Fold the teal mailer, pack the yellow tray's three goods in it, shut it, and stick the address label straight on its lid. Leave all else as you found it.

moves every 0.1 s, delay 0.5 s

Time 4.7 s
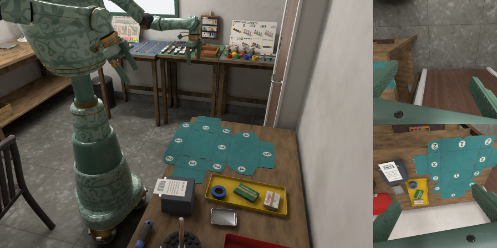C532 R448591479540591503510493599110e365524442 L509631634500600501549499587110e439577654

R486498503503507508500
R489499502502506506500
R492499501501504504500
R496499501
R499500501500500501500
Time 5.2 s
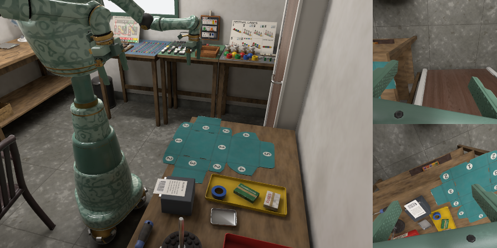C532 R434592481515599506540488591110e365522442 L509631634500600501549499587110e439578654

hold
hold
hold
R499499500500500500460 L489488479499500500460
R499499500500500500460 L479477457498500501460
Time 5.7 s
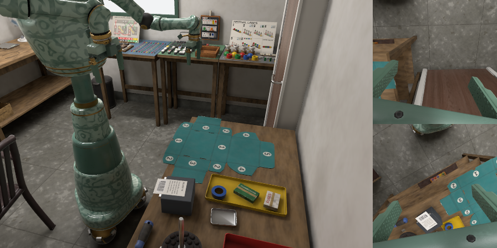C532 R429591482506599509549489586110e364521442 L509631634500600501549499587110e439577654

R499499499500500500460 L473473447498500501460
R499500499500500500466 L473472446498500502466
R500500500 L474472446
L474472447498500502500e512496489
L474473447497501502500e515494487
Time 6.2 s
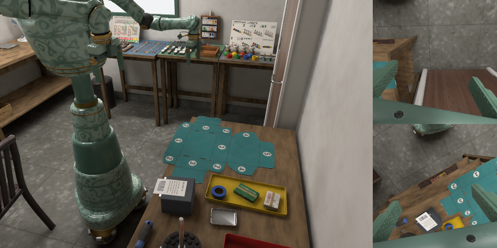C532 R429591482505599509549490586096e365521442 L508629631500600500549500587099e438577654

L473472447
L473471446498500502500e527481488
L473472447498500502500e527481482
L474472448497500502500e525484475
L473472447497500502500e523485468
